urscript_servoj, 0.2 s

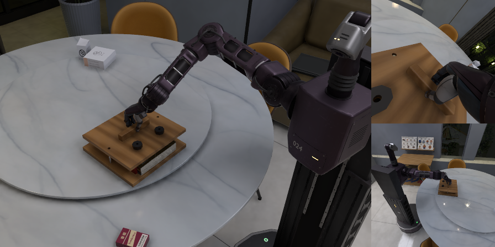R joints 10 100 -41 103 49 -53 101, 368 -556 110, 5 2 -100, 39 -92 0, 16, tips 12 24 104, 16 54 105, 3 52 105, -11 50 102, -24 48 91. Torso joints 659. Base. Camera 871 421 1020, -47 -62 -63, -80 59 2
servoj([0.1768, 1.7516, -0.7138, 1.7908, 0.8535, -0.9291, 1.7660])
rq_move(205)
set_thumb([0.012, 0.024, 0.104])
set_index([0.016, 0.054, 0.105])
set_middle([0.003, 0.052, 0.105])
set_ring([-0.011, 0.050, 0.102])
set_little([-0.024, 0.048, 0.091])
set_torso([0.659])
set_base([0.000, 0.000, 0.0000])

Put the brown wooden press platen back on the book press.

servoj([0.1749, 1.7456, -0.7153, 1.7865, 0.8488, -0.9264, 1.7660])
rq_move(252)
set_thumb([0.014, 0.061, 0.085])
set_index([0.017, 0.033, 0.097])
set_middle([0.004, 0.041, 0.101])
set_ring([-0.010, 0.046, 0.101])
set_little([-0.024, 0.047, 0.091])
set_base([0.000, 0.000, -0.0001])
